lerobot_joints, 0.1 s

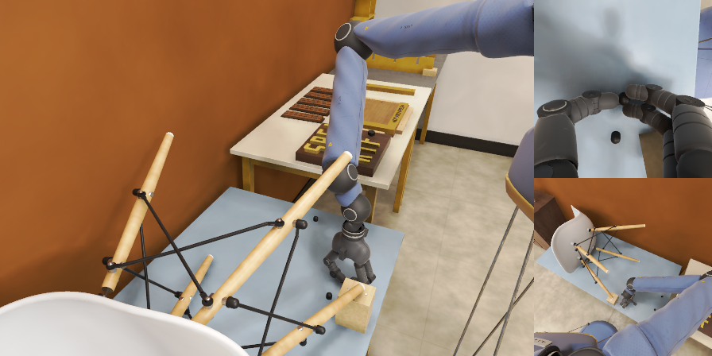R joints 68 59 -122 121 -48 -34 7, 405 -341 2, 0 1 -100, -70 71 1, 6, tips 0 -17 158, 15 13 160, -15 10 160. Torso joints 755. Base. Camera 686 528 889, -5 -86 -51, -100 6 0
{"j1.pos": 67.5, "j2.pos": 59.3, "j3.pos": -121.7, "j4.pos": 121.4, "j5.pos": -48.0, "j6.pos": -34.3, "j7.pos": 7.3, "grip.pos": 4, "thumb_x.pos": 0.0, "thumb_y.pos": -17.2, "thumb_z.pos": 158.5, "index_x.pos": 15.2, "index_y.pos": 12.5, "index_z.pos": 160.1, "middle_x.pos": -15.2, "middle_y.pos": 10.3, "middle_z.pos": 160.2, "t1.pos": 755.4, "forward.pos": 0.0, "left.pos": 0.0, "turn_left.pos": 0.0}

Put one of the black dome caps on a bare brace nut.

{"j1.pos": 67.8, "j2.pos": 59.5, "j3.pos": -121.6, "j4.pos": 121.8, "j5.pos": -48.4, "j6.pos": -34.3, "j7.pos": 7.5, "grip.pos": 1, "thumb_x.pos": 0.0, "thumb_y.pos": -13.2, "thumb_z.pos": 157.5, "index_x.pos": 15.2, "index_y.pos": 11.5, "index_z.pos": 159.1, "middle_x.pos": -15.2, "middle_y.pos": 9.3, "middle_z.pos": 159.2, "t1.pos": 755.5, "forward.pos": 0.0, "left.pos": 0.0, "turn_left.pos": 0.0}
